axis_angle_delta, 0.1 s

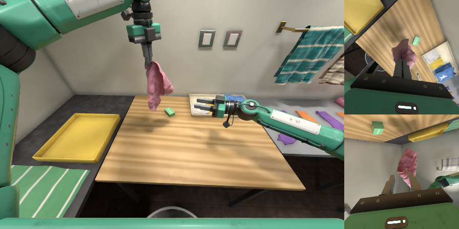R 579 -126 993, 39 92 -12, -92 39 2, 39. L 637 96 1169, 0 -1 -100, 67 -75 1, 2. Base. Head 0 43. Camera 138 -1 1334, 73 0 -69, 0 -100 0

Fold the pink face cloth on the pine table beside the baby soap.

right position: -0.6 0.9 0.4; rotation: -0.03 0.01 -1.00 5.5
left position: 0.1 -0.2 -0.1; rotation: 0.02 0.01 1.00 7.5; gripper: 0.1
base: 0.0 0.0 0.0
